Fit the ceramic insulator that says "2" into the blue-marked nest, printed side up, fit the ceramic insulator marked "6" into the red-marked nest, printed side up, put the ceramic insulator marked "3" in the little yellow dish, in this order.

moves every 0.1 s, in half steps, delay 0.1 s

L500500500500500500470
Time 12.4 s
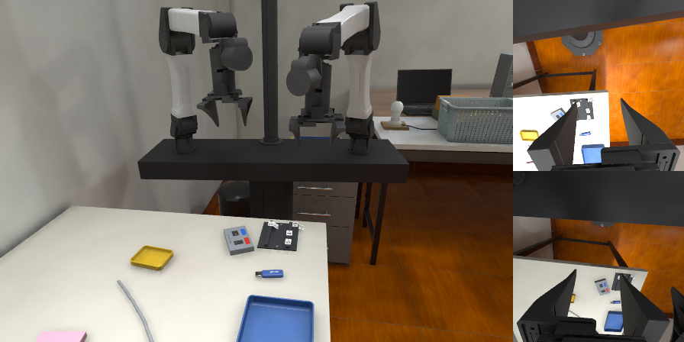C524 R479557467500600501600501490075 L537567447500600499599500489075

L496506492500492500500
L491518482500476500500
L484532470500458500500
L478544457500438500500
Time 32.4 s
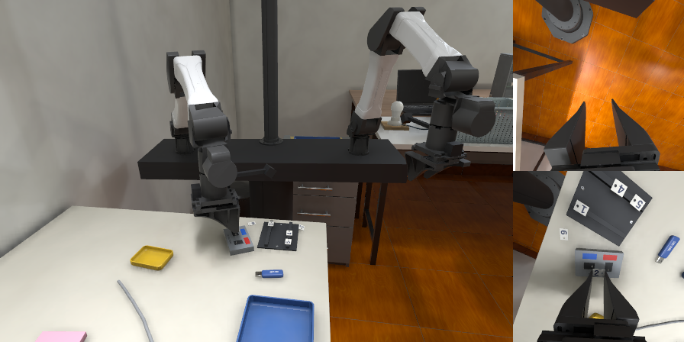C524 R484605410496600501529503404020 L602587434501600500596499529045

R495502496
R492510512506500502500
R491518527514498502500
R490526530516496503500
R492532525514498502500
R495526515
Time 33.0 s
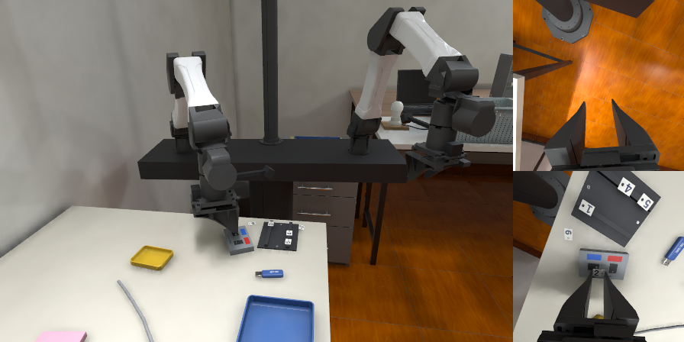C524 R483606412495600506530507405020 L602587434501600500596499529045

hold
R496510505504500501500
hold
hold
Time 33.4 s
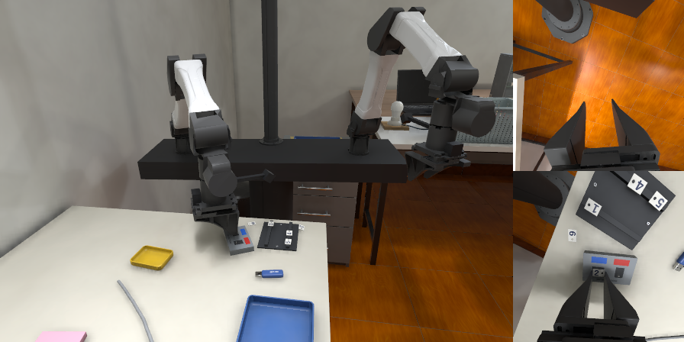C524 R483608414494599509531510405020 L602587434501600500596499529045

R499506502503500499500
R499510504
R499510504504500499500
R499514504
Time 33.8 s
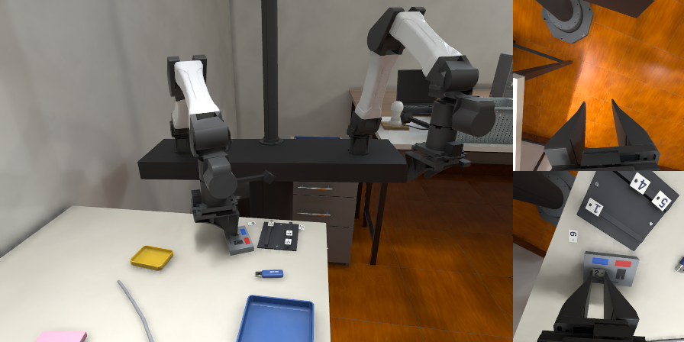C524 R483609414495599510531511405020 L602587434501600500596499529045

hold
hold
R496510505504500501510
R496512505504500499506
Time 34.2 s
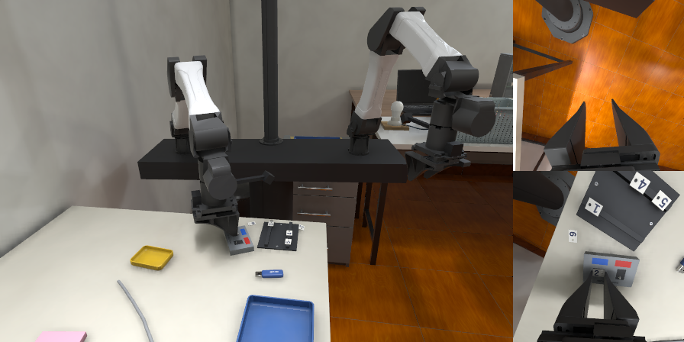C524 R483609414495599510531511405020 L602587434501600500596499529045

R497512503
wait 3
R499492496498500499500
R502474492494500498500
R515462505492500498500
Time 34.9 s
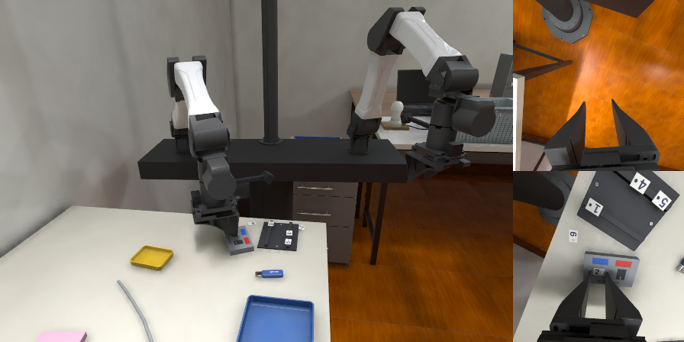C524 R483609414495599510530511405026 L602587434501600500596499529045

R524454524493502496508
R539458555
R551472577497502497500
R549494577
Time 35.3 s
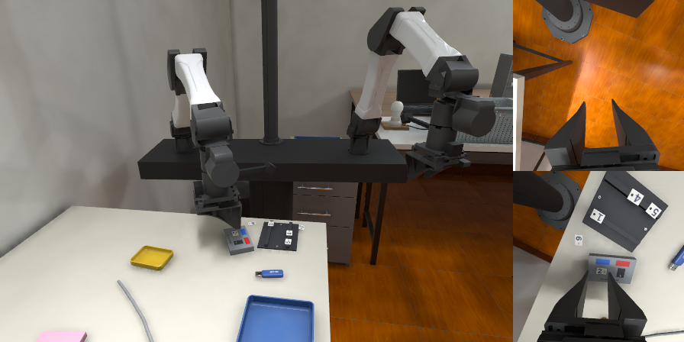C524 R486603418497600507530508405034 L602587434501600500596499529045

R538512565501500498500
R520514536
R512504516
hold
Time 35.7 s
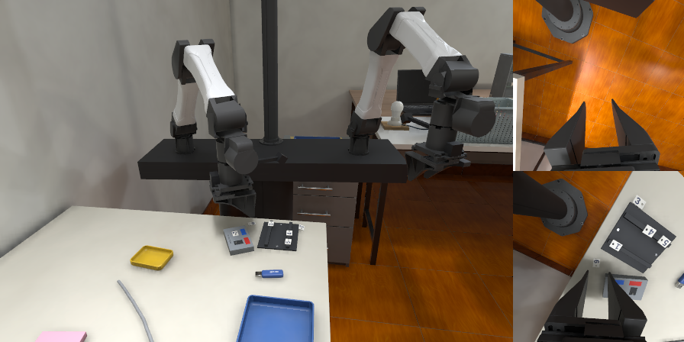C524 R492604429498600507530507405034 L602587434501600500596499529045

R501496503501502498500
hold
R504494501
R502496501498500499489
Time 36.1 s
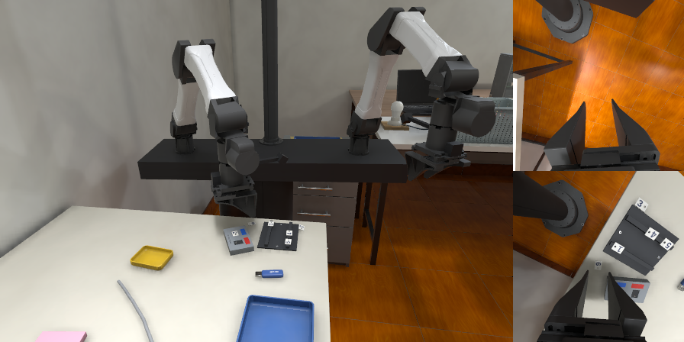C524 R493605429498600508530508405034 L602587434501600500596499529045

R498510499496500499500
R496528499494502498500
R497540501496500499500
R497540501500500500500
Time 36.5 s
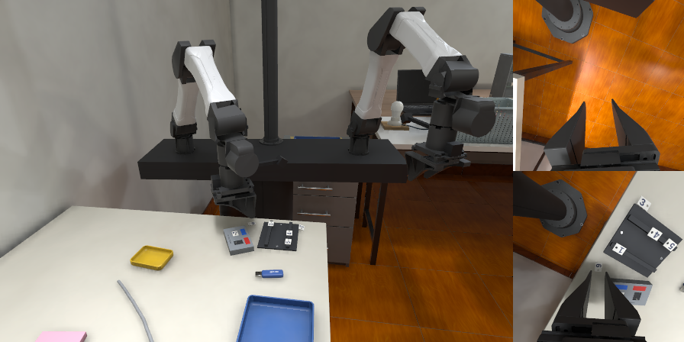C524 R492608430498600506530506405023 L602587434501600500596499529045

R498536499
R496534501
R495530503
R495524503
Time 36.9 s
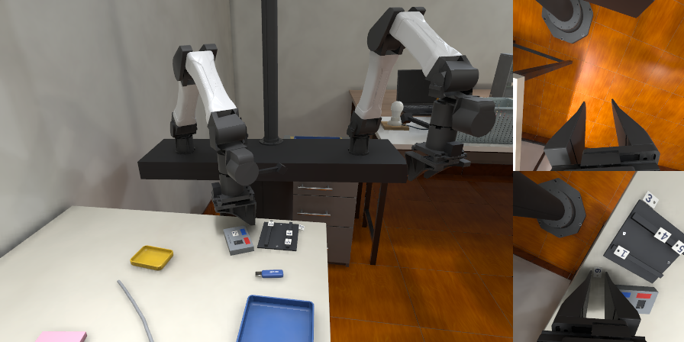C524 R493613429499600506530506405023 L602587434501600500596499529045

hold
R497518503
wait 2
R495514503
R494512504502500501497
R496512505502500501496
R497512503
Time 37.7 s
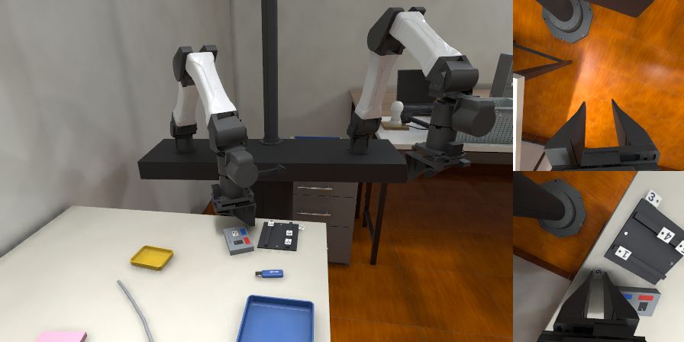C524 R493613430499600506530506405019 L602587434501600500596499529045

R496512501499500502497
hold
R496510501499500502497
hold
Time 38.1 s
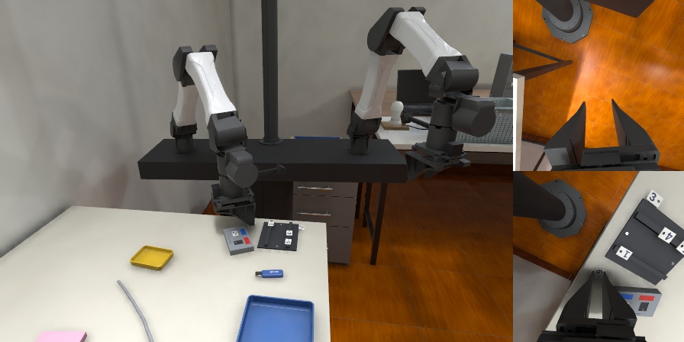C524 R493613430499600506530506405014 L602587434501600500596499529045

hold
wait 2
R496510499503500503500
R494510500508500502500
R494500500510500503500
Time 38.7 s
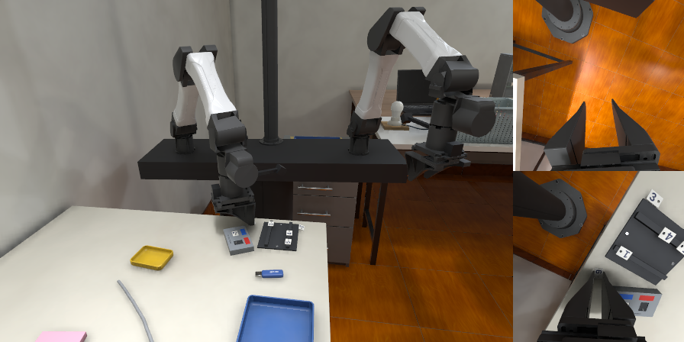C524 R492613430499600507530507405014 L602587434501600500596499529045

R491488501508500502500
R490470491
R490456474
R485448436499500497500
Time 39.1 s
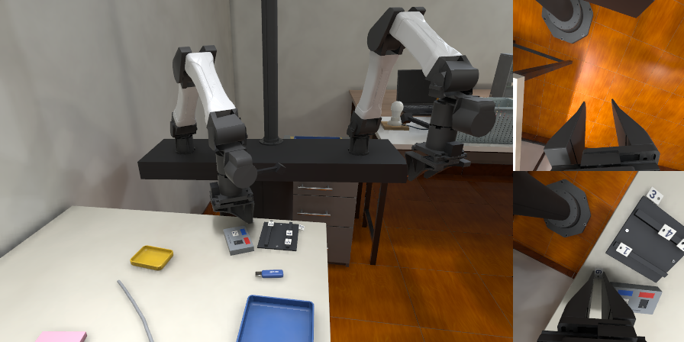C524 R491610429497599511530511405014 L602587434501600500596499529045

R480454405497500497500
R472476392
R470498398496498499500
R475516421496498499500
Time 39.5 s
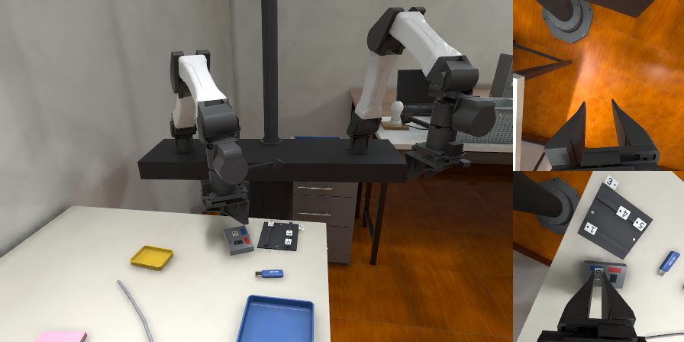C524 R488604414499600510530510405014 L602587434501600500596499529045

R482526446
R490522467
hold
hold
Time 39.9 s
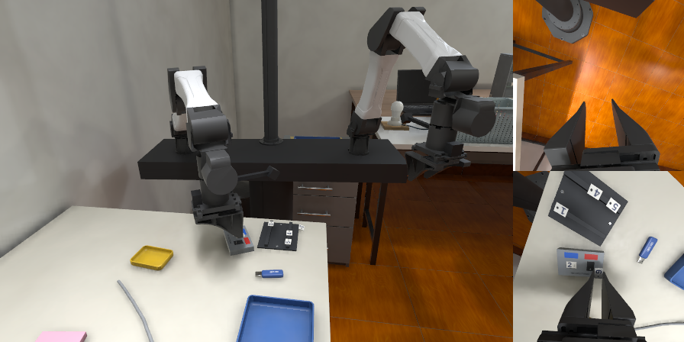C524 R486607406499600509530509405014 L602587434501600500596499529045

R499502491
R499498489
R500492487492500498500
R502472480487500496500
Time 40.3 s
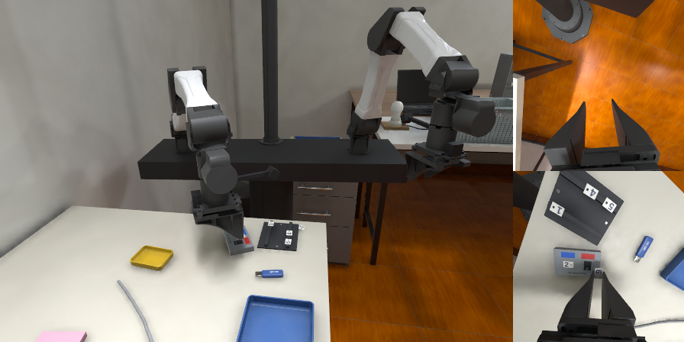C524 R485608406498599511530511405014 L602587434501600500596499529045

R504464476484498497500
R499486491
R492506504499500502500
hold
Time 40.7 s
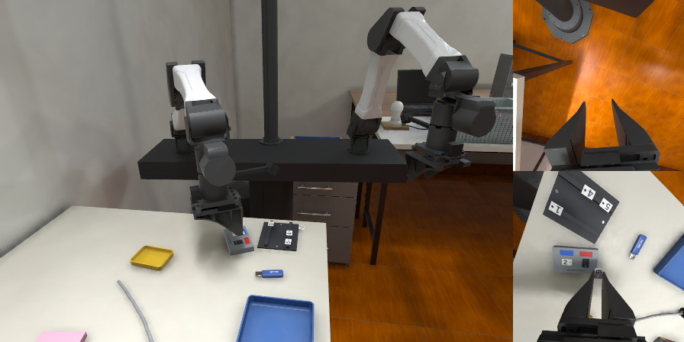C524 R486603402501600502531502405014 L602587434501600500596499529045

R493514510506500502500
hold
hold
R498510506504500501500
R499516508506500500500
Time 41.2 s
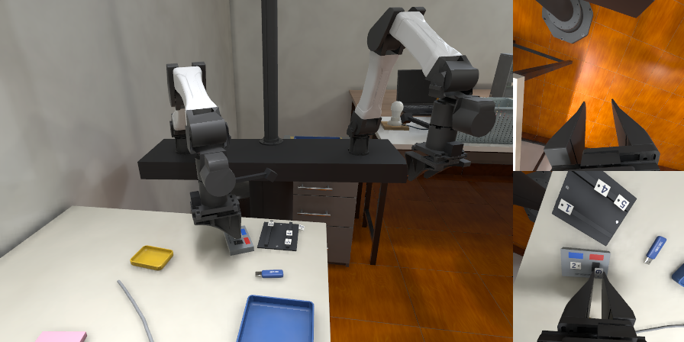C524 R486605403500600504531504405014 L602587434501600500596499529045

R497524510
R499526510506500500500
R497524510
hold
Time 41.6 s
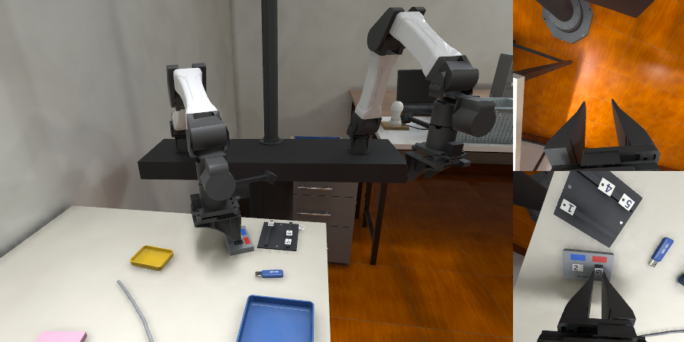C524 R486607404500600507531506405014 L602587434501600500596499529045

R497508501
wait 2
R503508499
R502506492500500500500
hold
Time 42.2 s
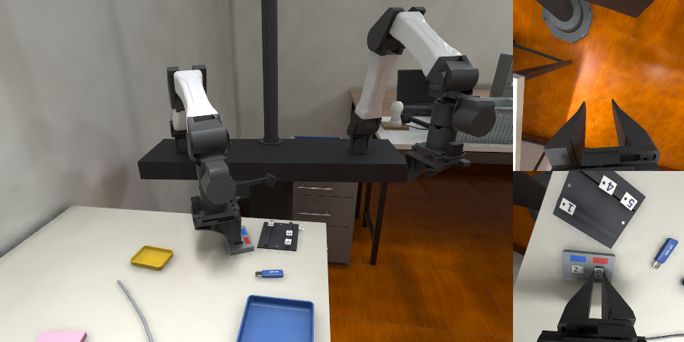C524 R486608405500600508531508405014 L602587434501600500596499529045

hold
hold
hold
hold
R499506502500500500500
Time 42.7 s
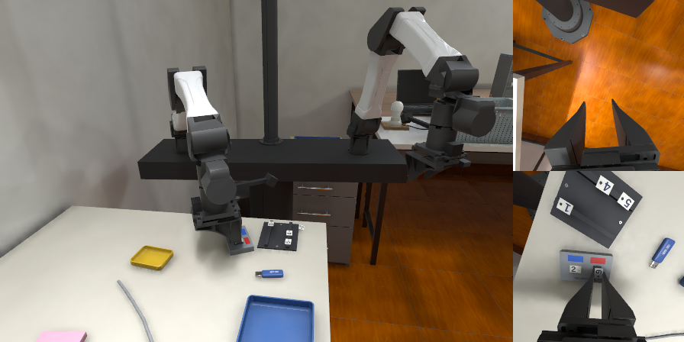C524 R486608403500600506531506405014 L602587434501600500596499529045

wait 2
R498502499500500500500
R497504503502500501500
R499506504
R498508506502500501500
R498514506504500501500
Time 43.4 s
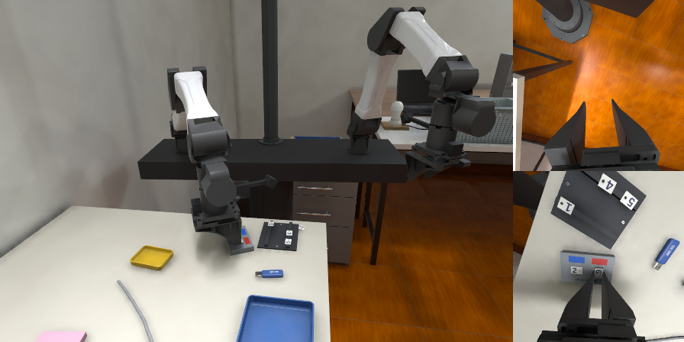C524 R486609404500600507531507405014 L602587434501600500596499529045

R498514506
hold
R496512505
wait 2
R496512505504500501506
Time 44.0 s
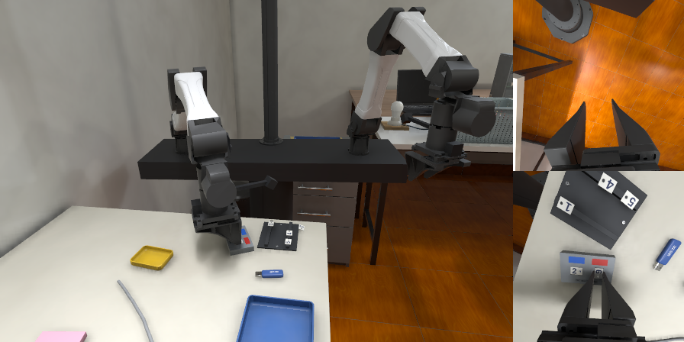C524 R486609404500600507531507405014 L602587434501600500596499529045

R496512505
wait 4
R498492499500500500500
R502474494494498498500
R513464494491486495500
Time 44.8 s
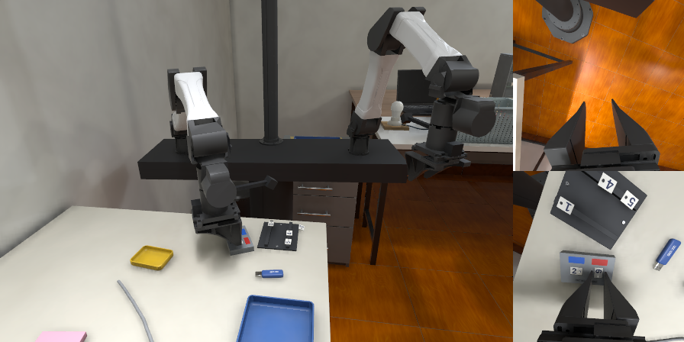C524 R486609404500600508531507405020 L602587434501600500596499529045

R521462499490472493510
R536462505486454491500
R546462515485440489500
R552470521485428489500
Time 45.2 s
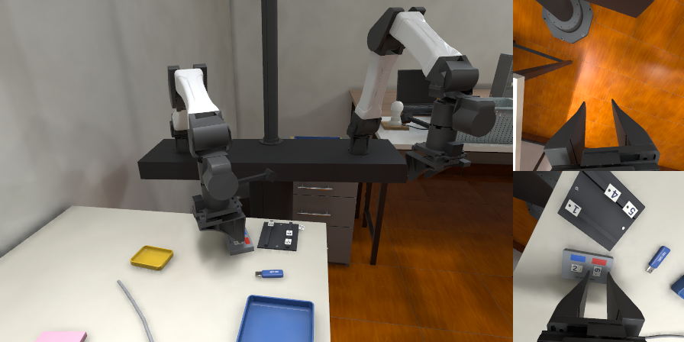C524 R489605404502600503543502410030 L602587434501600500596499529045

R551480525486420491500
R549480524486416491500
R548478522484414491500
R544482518482416492500
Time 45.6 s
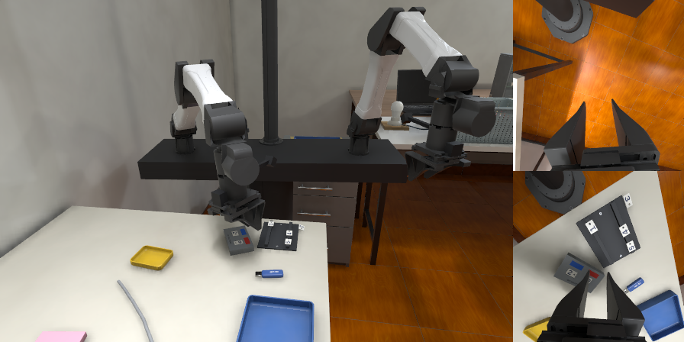C524 R498601409509600498582492443030 L602587434501600500596499529045

R542488520482416492500
R541492522483414494500
R539494521483414494500
R541492515481414494500
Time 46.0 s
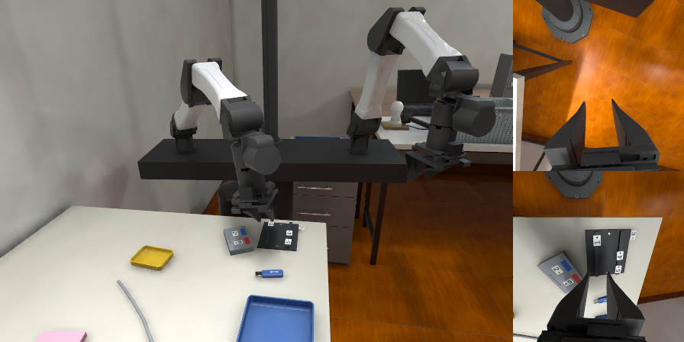C524 R504600412514599495598485483030 L602587434501600500596499529045

R541498515481416494500
R540502513482416496500
R540506513482416496500
R541510511480416496500
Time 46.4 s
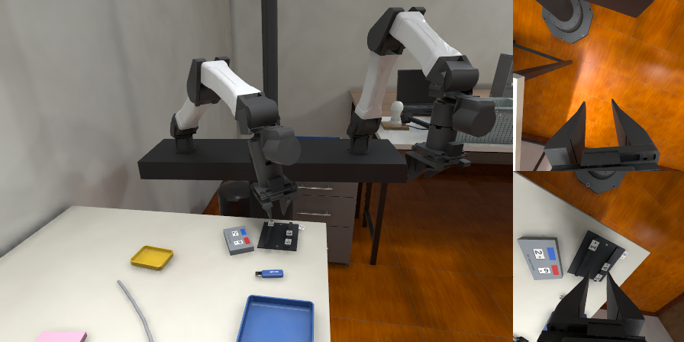C524 R510600415520598493593483534030 L602587434501600500596499529045

R542520513482416496500
R541526515484416499500
R543526516484416499500
R548518509482420496500
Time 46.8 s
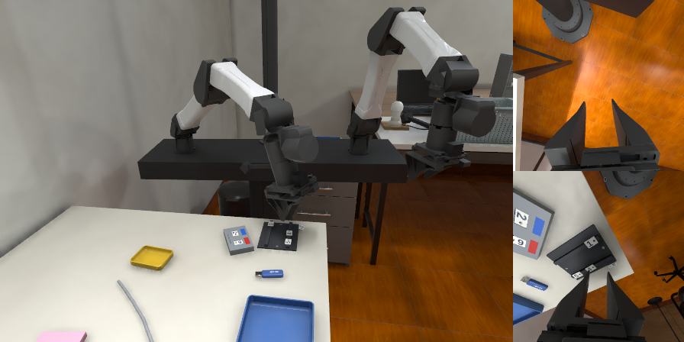C524 R516602418525597494565488575030 L602587434501600500596499529045

R548518507482426496500
R542520507486438498500
R533520508490452499500
R522518505494472498500
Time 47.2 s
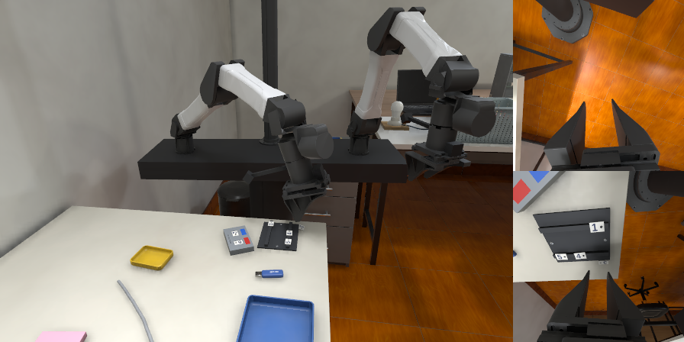C524 R524604419529595496526496596030 L602587434501600500596499529045

hold
R506512502500494500500
R503512505
hold
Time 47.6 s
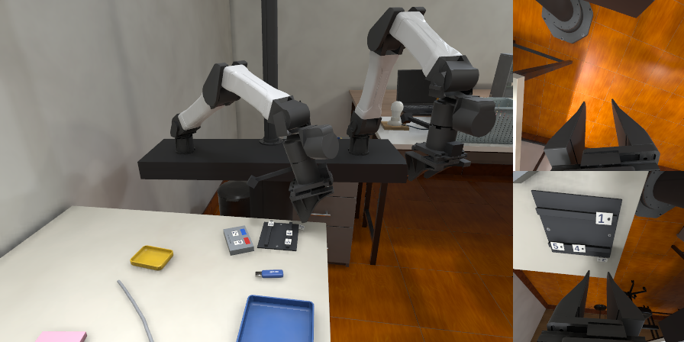C524 R526605419531595496514499599030 L602587434501600500596499529045

R501508503
R501514503
R501522503504500499500
R501532504506500502500
R499538508
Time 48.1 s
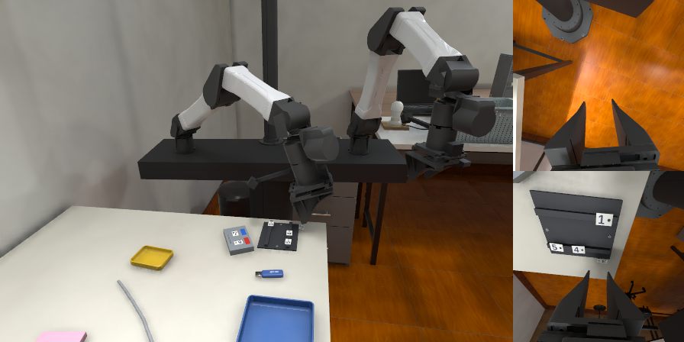C524 R526606419530595497515498599030 L602587434501600500596499529045

R494534504506500502500
R494536506507500504500
R496528505
R495516503
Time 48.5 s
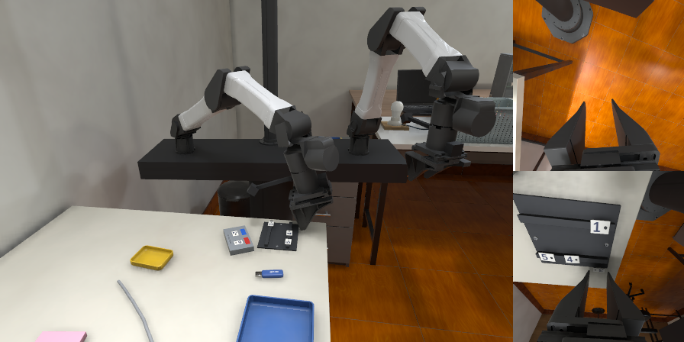C524 R526612421528596500514495599030 L602587434501600500596499529045

hold
hold
hold
R495514503
R495508503503500503497
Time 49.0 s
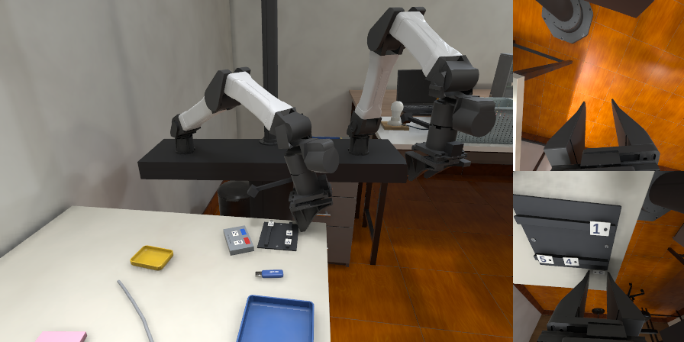C524 R526612420529596500514496599030 L602587434501600500596499529045

R495506503
hold
R495508503502500501497
hold
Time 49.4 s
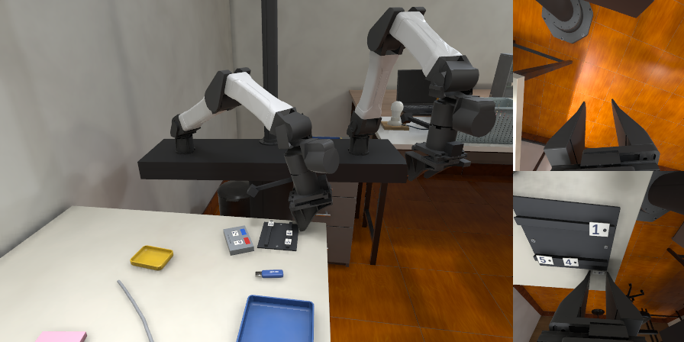C524 R525612420528596500514496599027 L602587434501600500596499529045

R497508503502500501497
hold
R496508501502500501497
hold
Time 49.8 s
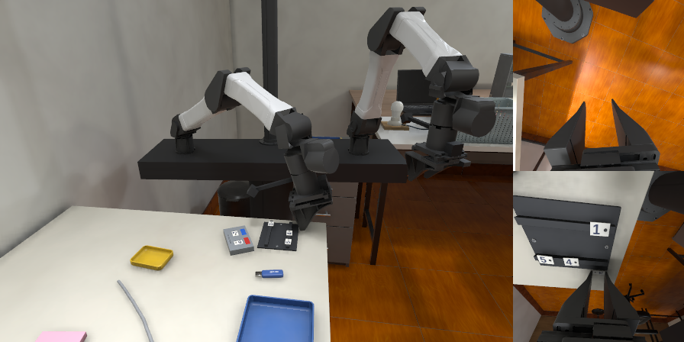C524 R526612420529596500514496599021 L602587434501600500596499529045

R495508503
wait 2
R501492498500500500496
R502474492497500497509
R506458487494500494500
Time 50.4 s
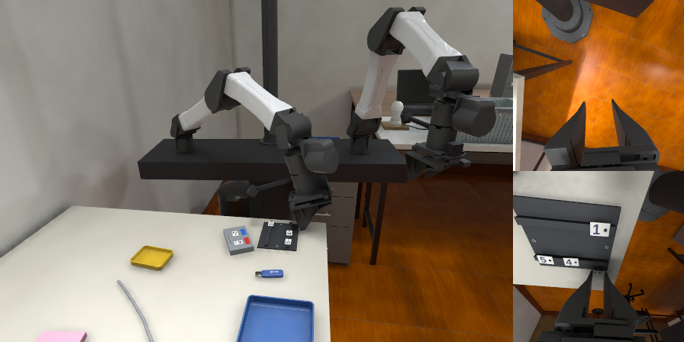C524 R526612420528596500514496599020 L602587434501600500596499529045

R508450488492500493500
R495452477491502495500
R479454468493506496500
R458460455492512498500
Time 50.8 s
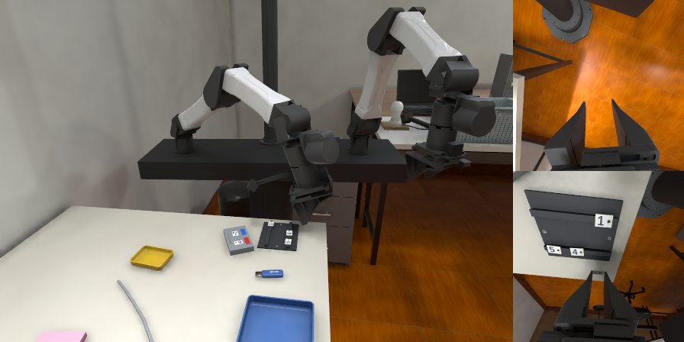C524 R526606418531595497515498599020 L602587434501600500596499529045

R440466445494516500500
R422470437496520501500
R409470435496522501500
R403466435494522500500
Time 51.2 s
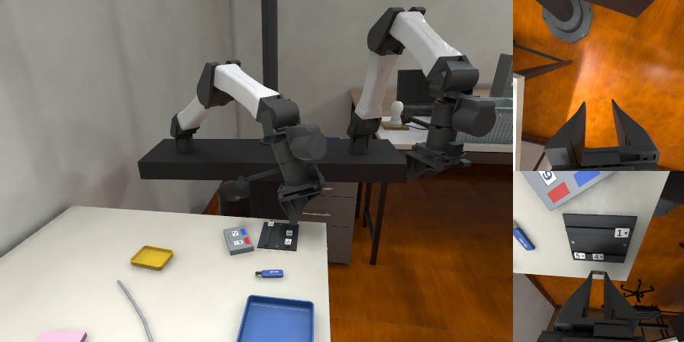C524 R517603411530595493523500597020 L602587434501600500596499529045

R399470442493522502500
R393490453501524504500
R391498459503524505500
R389494460501524504500
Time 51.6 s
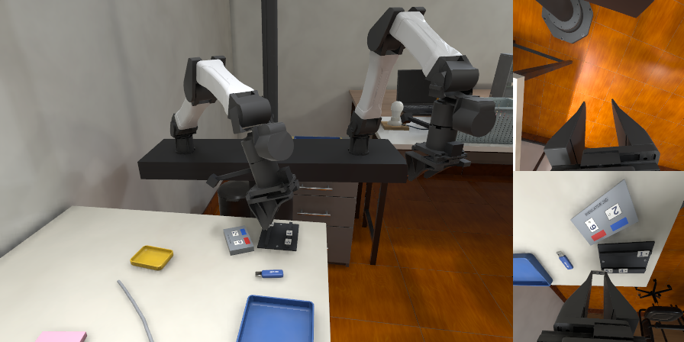C524 R498599400527595487538502593020 L602587434501600500596499529045

R387494466501524504500
R381502472504524506500
R379504472504524506500
R377506477505522504500
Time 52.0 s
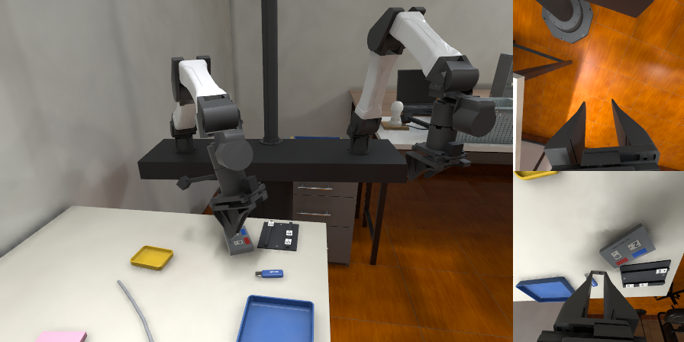C524 R482599394523596485549502587020 L602587434501600500596499529045

R378510482505522504500
R377514490507524504500
R380516495507524504500
R388522502509522505500
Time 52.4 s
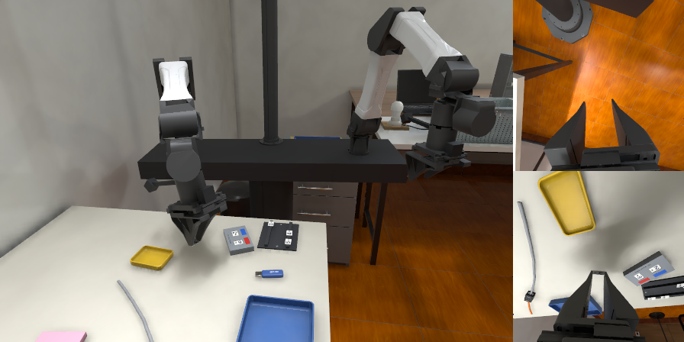C524 R459601390518597484562502578020 L602587434501600500596499529045

R399524506509518505500
R420522508508514502500
R438520510508512502500
R462518509
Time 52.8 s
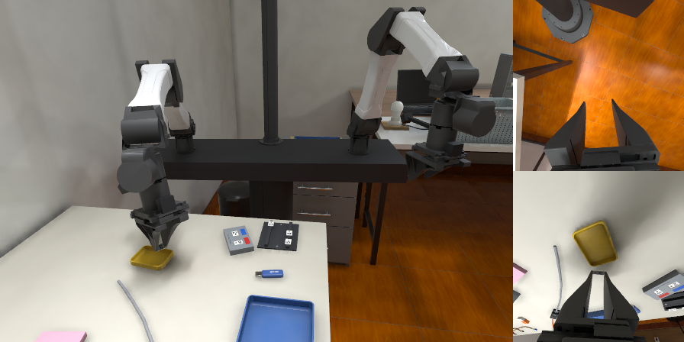C524 R444603390515598485570500572020 L602587434501600500596499529045

hold
hold
hold
R492518506506500502500
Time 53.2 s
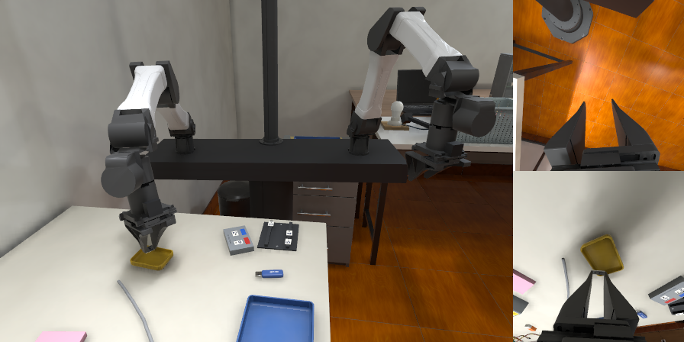C524 R440604390514598486572500569020 L602587434501600500596499529045

R489526509508500502500
R493532510508500501500
R495532509508500501500
R498538512510500501500
